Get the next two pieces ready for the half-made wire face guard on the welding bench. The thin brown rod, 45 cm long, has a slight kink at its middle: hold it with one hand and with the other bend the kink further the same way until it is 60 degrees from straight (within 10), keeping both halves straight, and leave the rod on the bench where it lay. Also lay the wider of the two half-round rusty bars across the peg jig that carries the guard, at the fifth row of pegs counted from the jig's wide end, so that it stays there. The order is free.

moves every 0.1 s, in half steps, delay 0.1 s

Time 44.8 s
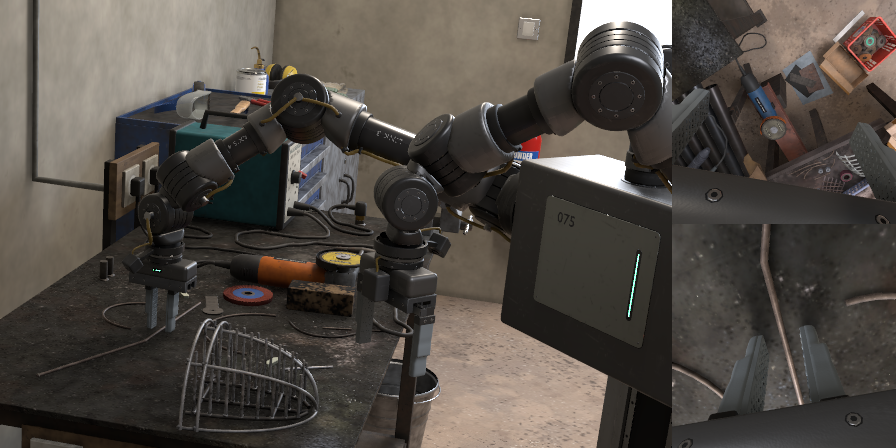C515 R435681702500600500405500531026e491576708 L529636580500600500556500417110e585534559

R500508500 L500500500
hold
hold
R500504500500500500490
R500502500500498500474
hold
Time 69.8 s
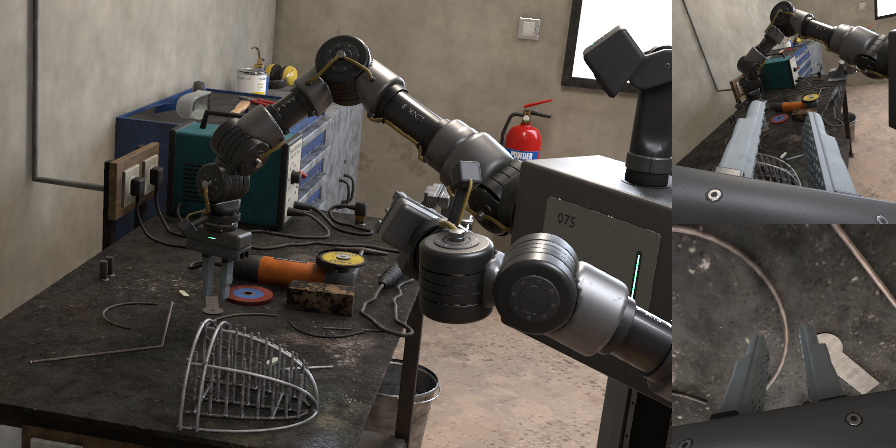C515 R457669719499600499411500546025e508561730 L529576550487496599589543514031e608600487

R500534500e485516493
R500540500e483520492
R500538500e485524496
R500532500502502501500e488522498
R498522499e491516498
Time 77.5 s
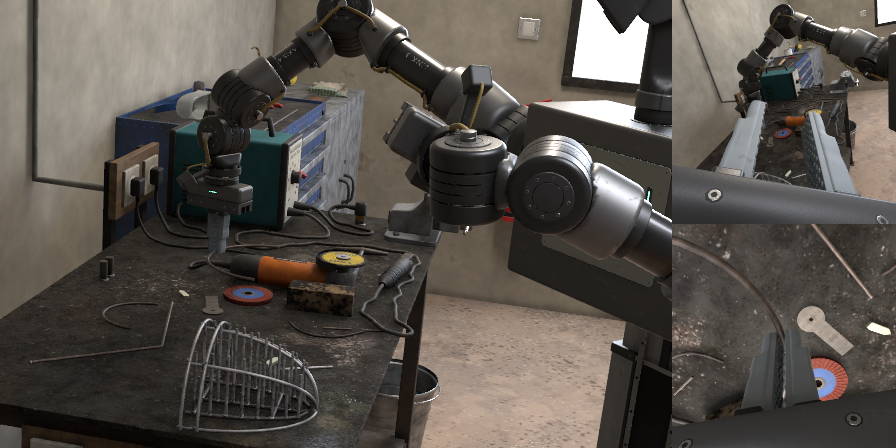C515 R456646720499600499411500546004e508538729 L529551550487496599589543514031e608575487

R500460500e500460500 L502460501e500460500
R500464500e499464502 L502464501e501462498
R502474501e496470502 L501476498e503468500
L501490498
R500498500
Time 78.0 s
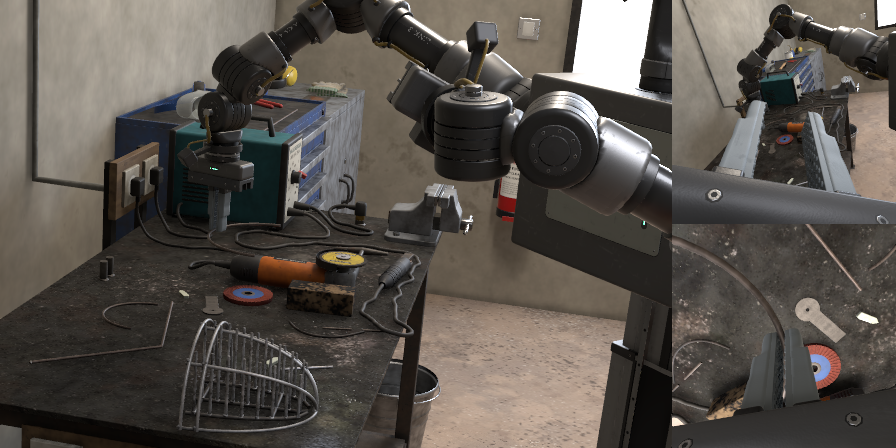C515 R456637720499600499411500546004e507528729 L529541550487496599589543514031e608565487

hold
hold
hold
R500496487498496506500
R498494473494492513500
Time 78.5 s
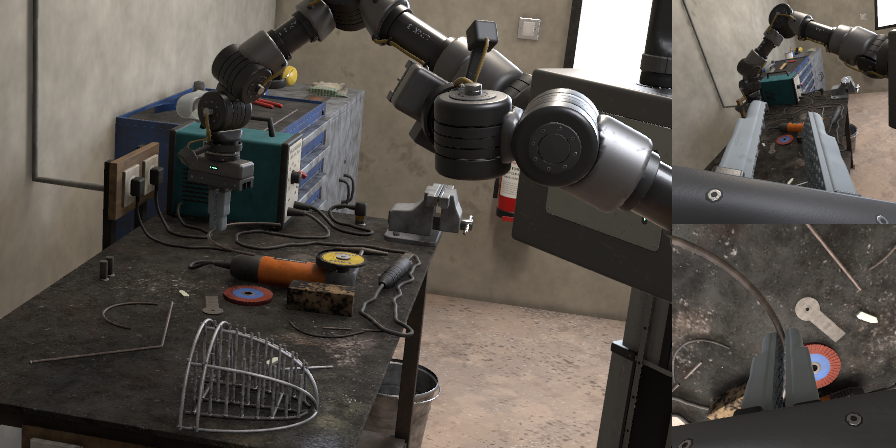C515 R456637720500600499411500546004e507528729 L529541550487496599589543514031e608565487

R498490452491488524500
R495486432488484534500
R493480410483478543500
R493476397481474549500e533512545
R492474391481474552500
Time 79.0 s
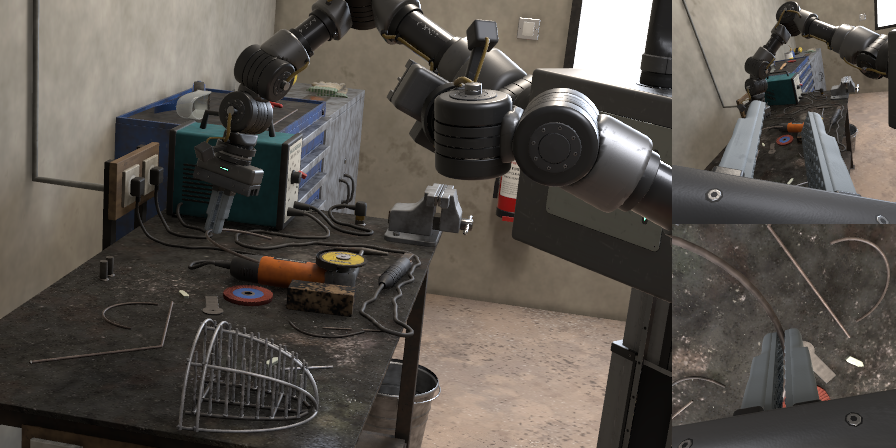C515 R455634705475596489408481535004e514527738 L529541550487496599589543514031e608565487

R492474391481474552500
R494474393480474551500
R495472391479472552500
R498472393480474553500
R501476396481476552500
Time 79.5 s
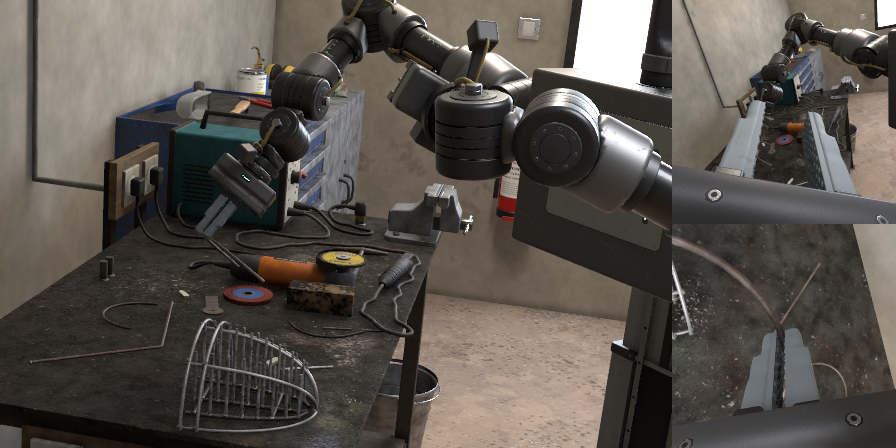C515 R453627676440571463420443520004e518541749 L529541550487496599589543514031e608565487

R514482403486484550500
R526492416491494547500
R534500442494504536500
R537506463497510526500e551690482
R540510473501512521500e571700462
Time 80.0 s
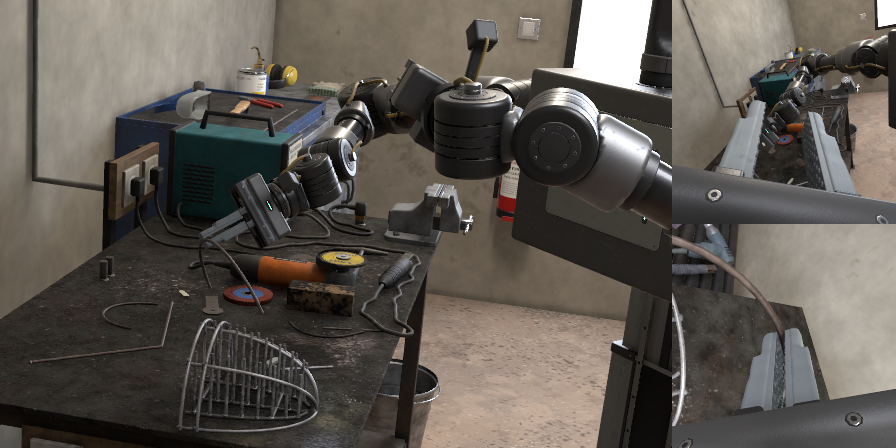C515 R458623653422537450448417520004e522585753 L529541550487496599589543514031e609565487

R537514476502512520500
R536514480501514518500e616710401
R538518482502516517500e631696369
R539518483502518517500e638664347
R541520481502520517500e642628339
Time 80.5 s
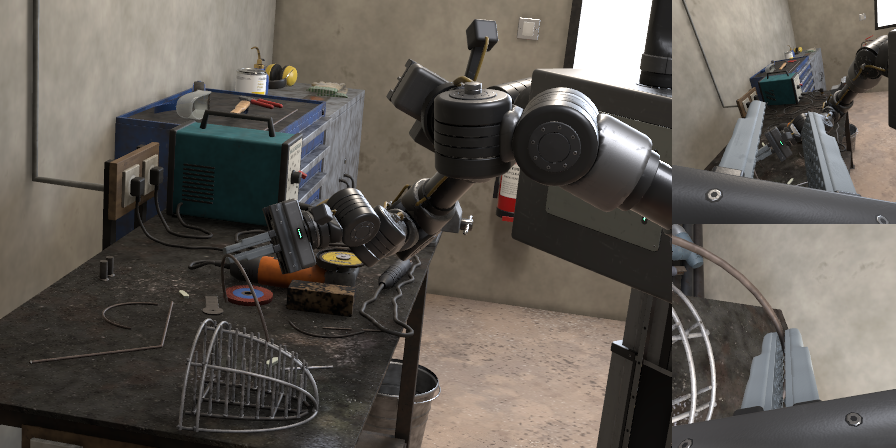C515 R468626647411524460465410525004e547637733 L529541550487496599589543514031e608565487

R545532482502528517500e646596330
R547544484503534515500e644562333
R540554486504538508500e626532352
R532556489502538504500e594510380
R525554492502534501500
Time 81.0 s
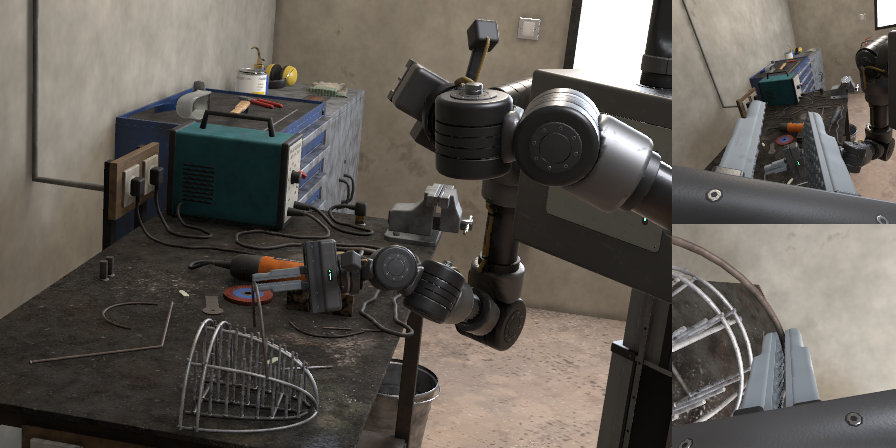C515 R479636643402513486483406529004e583660692 L529541550487496599589543514031e608565487

R519548495502528501500
R514534496500520500500e521498455
R510520498500514500500e503500477
R506510499
hold
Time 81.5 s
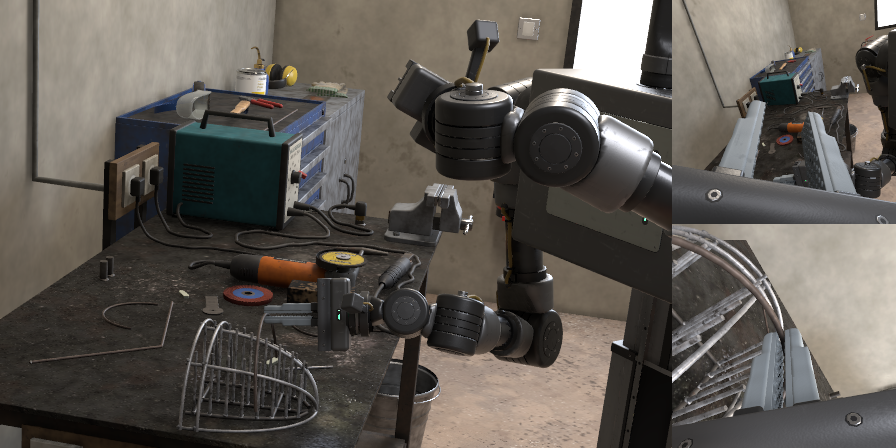C515 R484647641401512509491405532004e593660676 L529541550487496599589543514031e608565487

R500500500
hold
hold
hold
R499502502
R499506502
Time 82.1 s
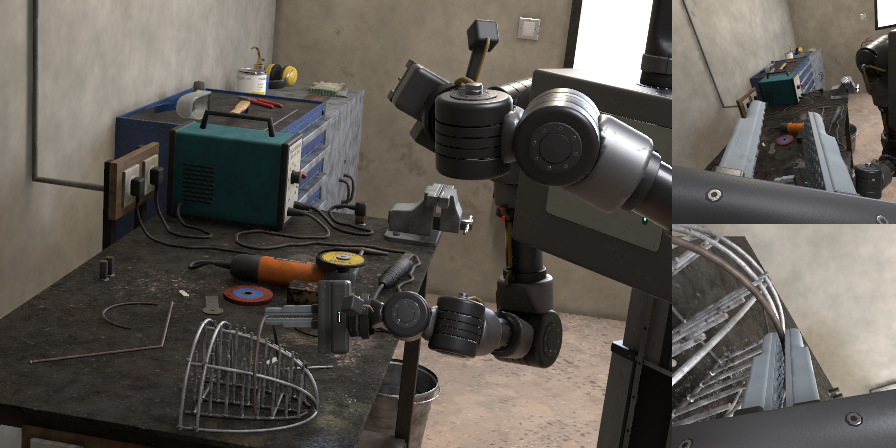C515 R484647641401512510492405532004e593659675 L529541550487496599589543514031e608565487

R499510502
R500510500
R500510500
R500510500
R499510502
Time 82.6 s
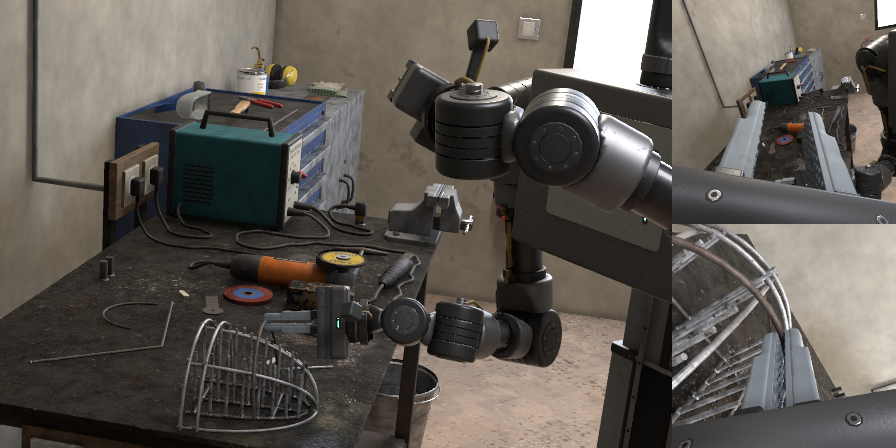C515 R484650642401512510492405532004e593660676 L529541550487496599589543514031e608565487

R499510502
R500508500
R500508500
R500510500
R500510500
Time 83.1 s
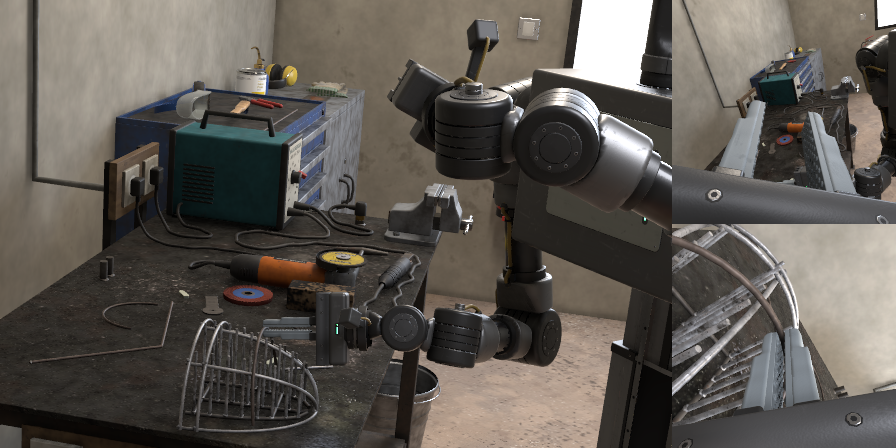C515 R484653642401512510492405532004e593660677 L529541550487496599589543514031e608565487

R500510500
R500510500
R500510500
R500510500
R500500500
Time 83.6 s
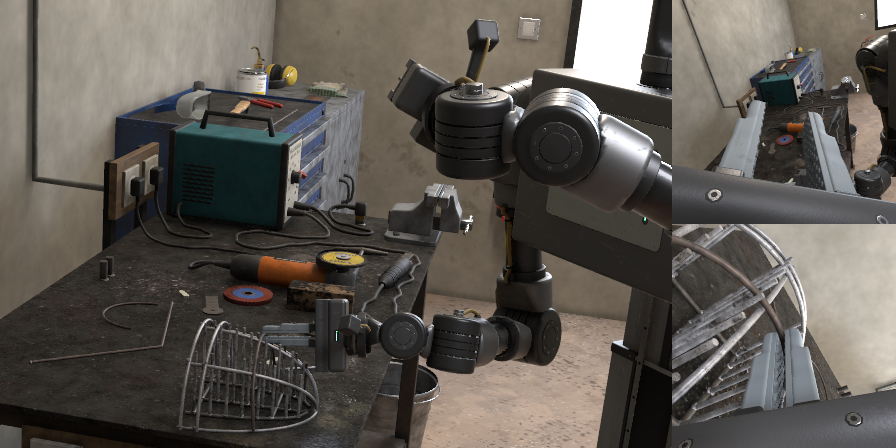C515 R484655641401511509492406532004e593660678 L529541550487496599589543514031e608565487

hold
hold
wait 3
R499500502500500500518
hold
hold
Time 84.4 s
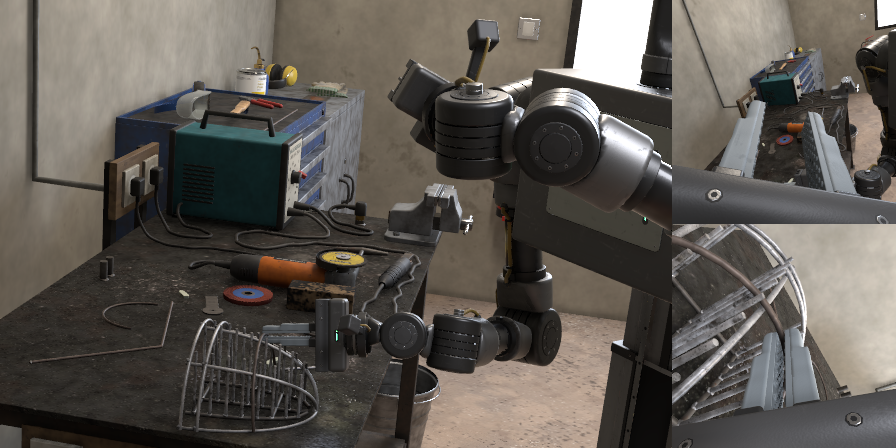C515 R484655641401512510492406532004e593660678 L529541550487496599589543514031e608565487

hold
hold
hold
R503500500
R508500499
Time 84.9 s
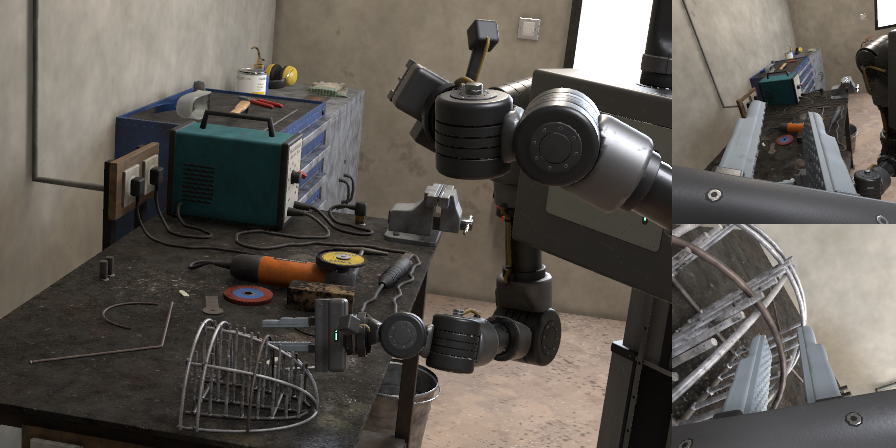C515 R483655642401512510492406532022e593660678 L529541550487496599589543514031e608565487

R516500500500498500500
R525500497500496500500
R534500496500494500500
R531498497
R522498498500498500500
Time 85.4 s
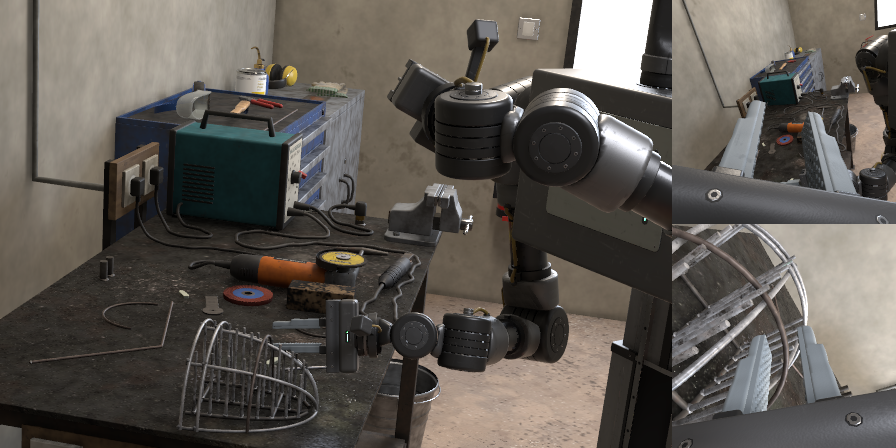C515 R489655641401512507491406532022e598659680 L529541550487496599589543514031e608565487

R512488497500498500500
R504474498500498500500
R500452500500496500500
R500432500500496500500
R500422500500496500500
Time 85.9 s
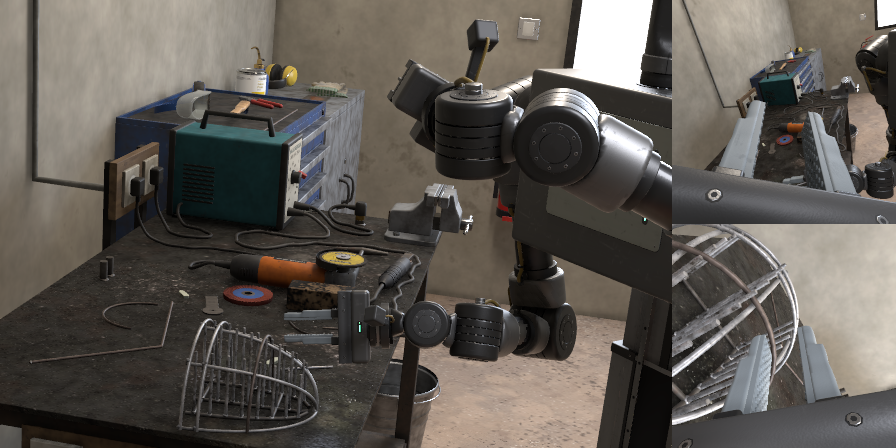C515 R492649640401512505490406531022e600658680 L529541550487496599589543514031e608565487

R500422497500496500500
R498438499499496502500e479504475
R500458500e468506492
R499478502e474504500
hold
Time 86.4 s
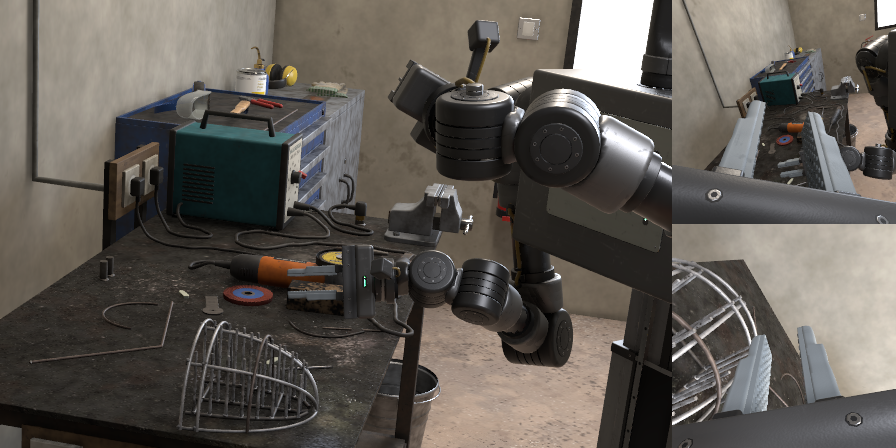C515 R492632640401512501489406531022e597659674 L529541550487496599589543514031e608565487

hold
R501500498
hold
hold
hold
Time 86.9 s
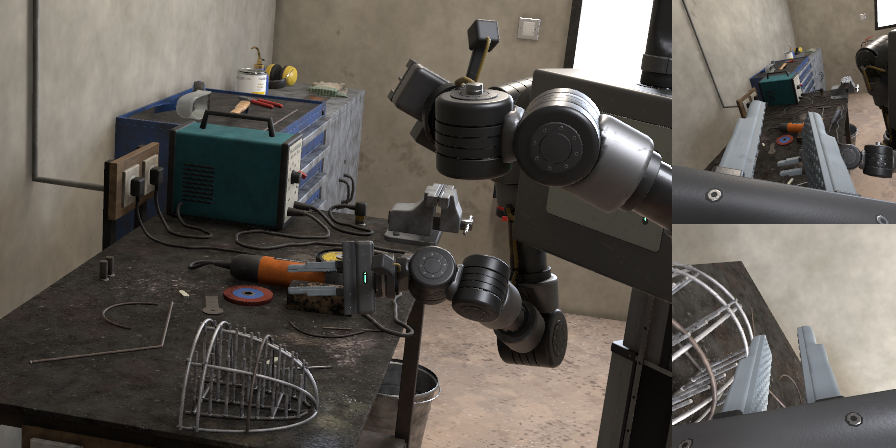C515 R492631640401512501489406531022e596659674 L529541550487496599589543514031e608565487

hold
hold
hold
hold
hold
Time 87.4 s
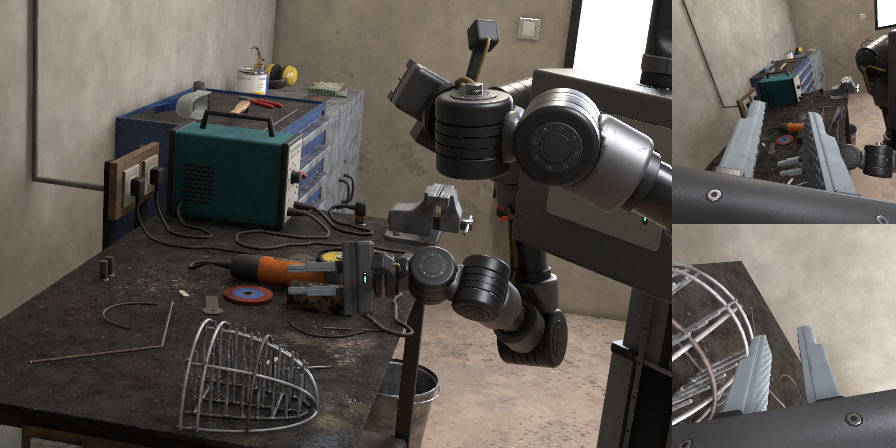C515 R492631640401512501489406531022e596659674 L529541550487496599589543514031e608565487

hold
hold
hold
hold
hold
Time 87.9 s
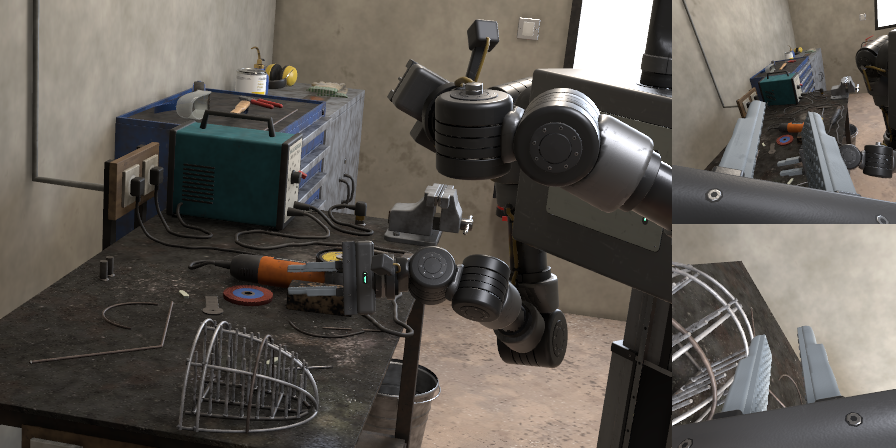C515 R492631640401512501489406531022e596659674 L529541550487496599589543514031e608565487

done
